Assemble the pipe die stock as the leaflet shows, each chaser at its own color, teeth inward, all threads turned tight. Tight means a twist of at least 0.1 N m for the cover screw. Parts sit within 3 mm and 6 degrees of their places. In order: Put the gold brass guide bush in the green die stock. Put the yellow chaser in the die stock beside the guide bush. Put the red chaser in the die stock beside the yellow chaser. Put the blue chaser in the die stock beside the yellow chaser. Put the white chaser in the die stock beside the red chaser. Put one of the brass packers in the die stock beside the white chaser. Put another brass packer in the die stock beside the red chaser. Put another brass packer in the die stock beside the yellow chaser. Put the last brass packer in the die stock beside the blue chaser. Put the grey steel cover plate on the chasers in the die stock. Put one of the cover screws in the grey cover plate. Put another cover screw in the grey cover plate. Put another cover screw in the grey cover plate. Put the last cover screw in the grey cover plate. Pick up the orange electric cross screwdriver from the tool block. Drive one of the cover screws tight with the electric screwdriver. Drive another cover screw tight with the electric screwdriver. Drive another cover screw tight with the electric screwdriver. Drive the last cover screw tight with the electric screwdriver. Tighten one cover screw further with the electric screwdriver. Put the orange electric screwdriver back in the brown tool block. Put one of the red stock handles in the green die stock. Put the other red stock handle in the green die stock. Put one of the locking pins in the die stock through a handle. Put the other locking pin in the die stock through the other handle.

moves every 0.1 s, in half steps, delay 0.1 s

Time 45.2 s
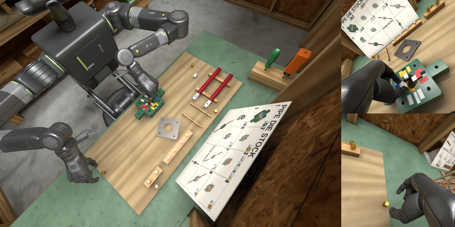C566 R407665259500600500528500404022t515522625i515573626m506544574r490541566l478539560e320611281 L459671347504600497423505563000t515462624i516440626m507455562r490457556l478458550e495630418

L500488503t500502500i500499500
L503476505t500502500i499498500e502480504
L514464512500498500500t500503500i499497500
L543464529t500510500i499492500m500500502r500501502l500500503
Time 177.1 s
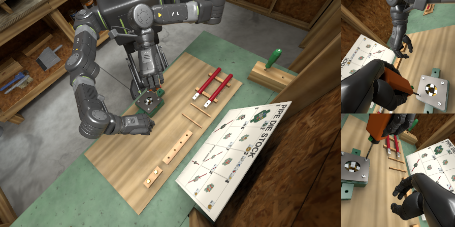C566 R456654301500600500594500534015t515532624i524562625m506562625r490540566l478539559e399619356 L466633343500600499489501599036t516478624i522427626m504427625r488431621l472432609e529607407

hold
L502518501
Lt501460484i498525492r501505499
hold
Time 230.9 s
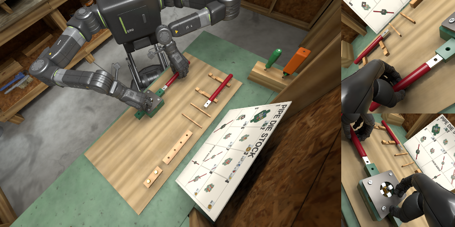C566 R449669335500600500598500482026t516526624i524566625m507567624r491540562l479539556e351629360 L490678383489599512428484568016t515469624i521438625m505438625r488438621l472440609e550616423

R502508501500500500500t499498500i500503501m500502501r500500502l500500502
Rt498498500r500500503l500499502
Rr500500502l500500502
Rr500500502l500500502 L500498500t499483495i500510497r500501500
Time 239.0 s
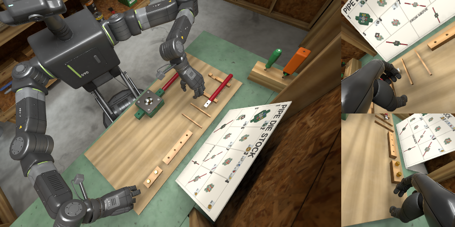C566 R440673239500600500594500534030t515524624i523569626m506569626r490540566l478539559e362631279 L512663347495600503420494559042t514481624i521425626m504425625r488424622l473422610e505621441

L629504546495506493500
R499498502 L616508543497506495500
L594510535497506495500
L566514525
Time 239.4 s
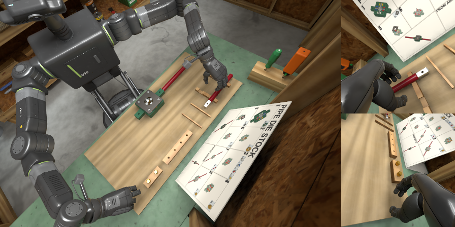C566 R441673239500600500594500534030t515524624i523569626m506569626r490540566l478539559e363631279 L537664356498600501422498563042t514481624i521425626m504425625r488424622l473422610e502624449

L541514517497502497500
L519508508
hold
hold
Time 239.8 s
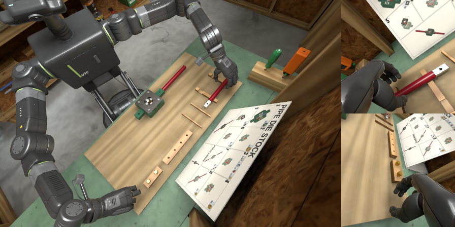C566 R440673239500600500594500534030t515524624i523569626m506569626r490540566l478539559e362631279 L545667359499600500423500564042t514481624i521425626m504425625r488424622l473422610e502625450

hold
hold
L497498500
R496498502 L496496499
R494496500 L494496498
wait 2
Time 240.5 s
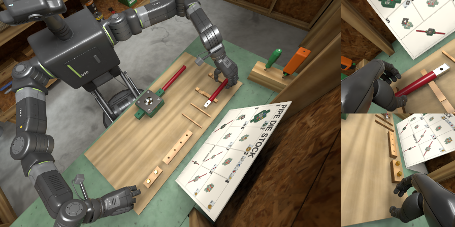C566 R440673238500600500594500534030t515524624i523569626m506569626r490540566l478539559e362631279 L544667359499600500423500564042t514481624i521425626m504425625r488424622l473422610e502625450

hold
L497512500t501497500i500503500m500502500r500503500l500501500e503494497
L497528500t501496500i500505500m500504500r500505500l500503500
L497542500t501500500i500501500m500501500r500504500
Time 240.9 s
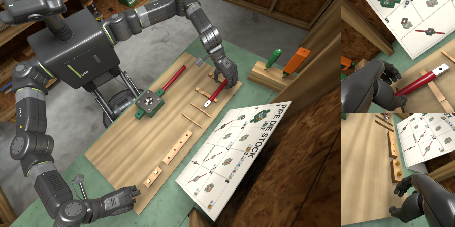C566 R440673238500600500594500534030t515524624i523569626m506569626r490540566l478539559e362631279 L544669358499600500423500564038t515479624i521427626m504427625r488427622l473423610e502624450

L497546500501502498500t500495499i500503499m500501500l500503500
L497544500t500499500i500501500m500501500l499500500
L497532500t500495499i500504499m500501500l500501500
L497516500t501490498i500507499m500503499
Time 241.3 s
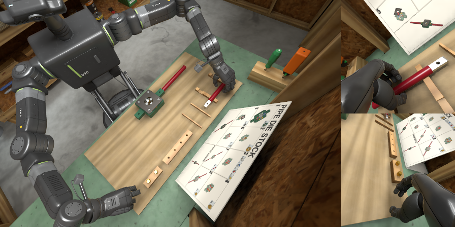C566 R440673238500600500594500534030t515524624i523569626m506569626r490540566l478539559e362631279 L544678358500600500424500565033t515477624i521430625m504428625r488428621l472425610e502626450

Lt500501500i500499500m500501500
Lt500498500i500501500
Lt499506502i500496501
hold
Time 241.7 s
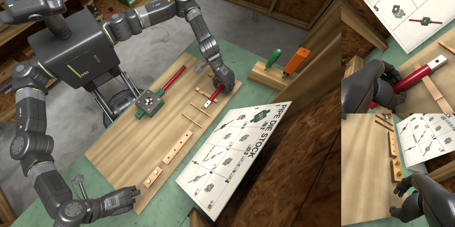C566 R440673238500600500594500534030t515524624i523569626m506569626r490540566l478539559e362631279 L544679358500600500424500565032t515476624i521430625m504429625r488428621l473426610e502626450

Lt500498501i500503501m500504501r500505500l500504500
Lt500490500i500510500m500510500r500511500l500510500
Lt500494500i500508500m500511500r500511500l500511500
Lt500495500i500507500m500505500r500505500l500505500
Lt500496499i500503499m499500500l500506499
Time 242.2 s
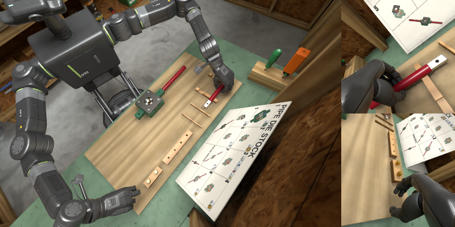C566 R440673238500600500594500534030t515524624i523569626m506569626r490540566l478539559e362631279 L544679358500600500424500565019t515471625i521437626m504437626r487438622l473436610e502626450

Lt501488496i500506498m500501499r500502499
Lt502481494i499509497m500503498
Lt502479493i499511497m500505498r500503499l500501500
Li499512496l500501500
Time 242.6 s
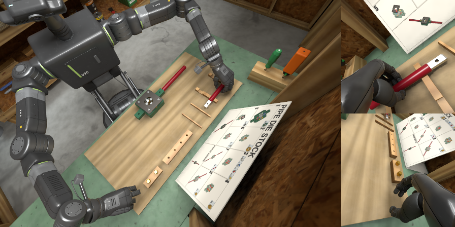C566 R440673238500600500594500534030t515524624i523569626m506569626r490540566l478539559e362631279 L544679358500600500424500565016t515469624i521438626m504437625r487438622l472441609e502626450

Lm500505498
hold
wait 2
R496516502 L497474500
R496532502 L496450499498506499500
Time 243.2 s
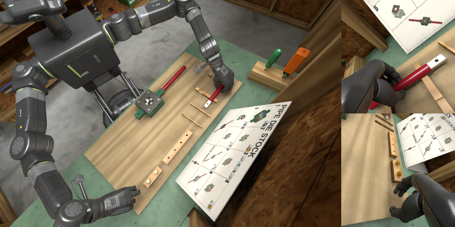C566 R440673238500600500594500534030t515524624i523569626m506569626r490540566l478539559e362631279 L544679358500600500424500565016t515469624i521438626m504437625r487438622l472441609e502626450

R496540502 L481424489498524499500
R496530502 L460414479498546499500
R496518502 L426426461500564500500
L399450446497574500500
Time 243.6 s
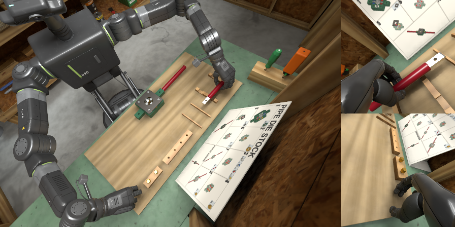C566 R440680239500600500594500534030t515524625i523569625m506569625r490540566l478539559e362634279 L540666356500600500438501578016t516469624i520438626m504438625r487438622l472441609e502624450

R497504500i501501500 L381476436499578502500t500480493
L380490434499576502500e514488459
L375496433499578502500e516486448
L375496433499578502500e516486438
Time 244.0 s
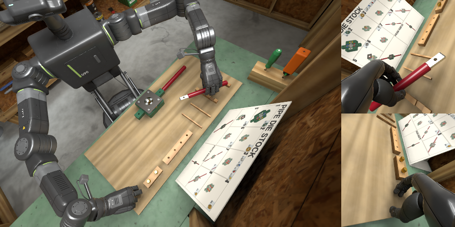C566 R440680238500600500594500534030t515524624i524569625m506569625r490540566l478539559e362634279 L518662344500600499484501599016t515469624i520438626m504438625r487438622l472441609e504622443

Rm500501500 L375496433499578502500e517492428
L375496433499578502500e516494414
L377496435499576502500e512494403
L375498433499578502500e508500389
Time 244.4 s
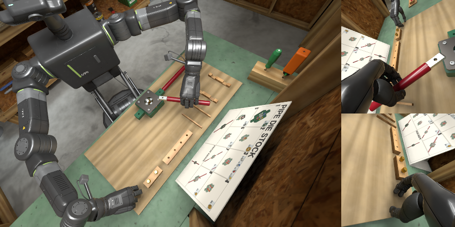C566 R440680238500600500594500534030t515524624i524569625m506569625r490540566l478539559e362634279 L495662331499600499535501594016t515469624i520438626m504438625r487438622l472441609e507621428

L377496432499578502500e500498379
Rt500501500 L378498433499576502500e491502369
L378494433499576502500e480504363
L377498435500578503500e467508354
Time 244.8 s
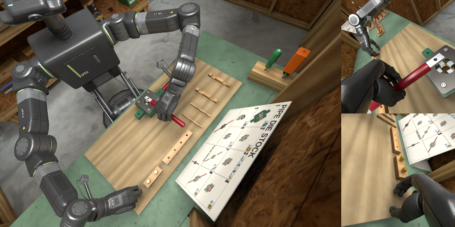C566 R440680238500600500594500534030t515524624i524569625m506569625r490540566l478539559e362634279 L472662318497600499576502564016t515469624i520438626m504438625r487438622l472441609e506621404

Ri499501500 L377496435500578503500e451508351
L375496433500578503500e433506348
L377496435499576502500e416506349
L377500435499576502500t499481493e396506351
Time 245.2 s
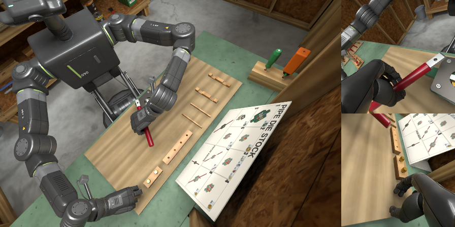C566 R440680238500600500594500534030t515524624i523570625m506570625r490540566l478539559e362634279 L449662305496600501598504518016t515469624i520438626m504438625r487438622l472441609e494622375

L383512437500574500500e377510358
L392526442500572500500e362514375
Rt499500500i500500501 L419548460500562500500e377526403
L451562477499548502500e408532438
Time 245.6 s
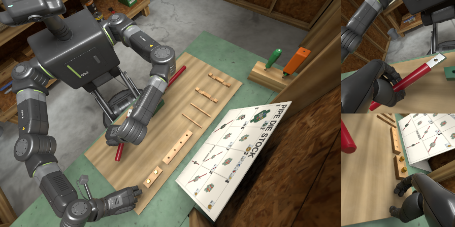C566 R440680238500600500594500534030t515525624i523570625m506570625r490540566l478539559e362634279 L427665293496600504595505469016t515469624i520438626m504438625r487438622l472441609e471625351

Ri500499500 L482564493500528500500e449532470
Rt499499500i501499500m500499500 L496548499
Rt500499500 L502526501498502499500
hold
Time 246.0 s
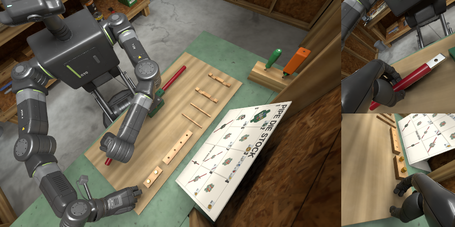C566 R440680238500600500594500534030t515525624i524569626m506570625r490540566l478539559e362634279 L423677291497600505588505453016t515469624i520438626m504438625r487438622l472441609e464630347

hold
hold
hold
L502496504
L503496505
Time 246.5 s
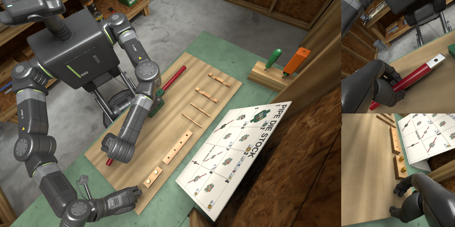C566 R440680238500600500594500534030t515524624i524569626m506569625r490540566l478539559e362634279 L423678291497600504588505453016t515469624i520438626m504438625r487438622l472441609e464630347

Ri500499499 L503496505
hold
hold
Rt499499500
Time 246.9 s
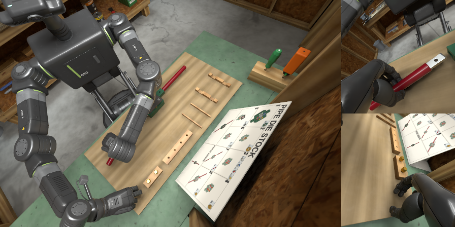C566 R440680238500600500594500534029t515525624i524568625m506569625r490540566l478539559e362634279 L423678291497600504588505453016t515469624i520438626m504438625r487438622l472441609e465630348

Ri500501500
L502494504496500502500
L504484511485498503500
L507476516474496506500
L509470521468496507500
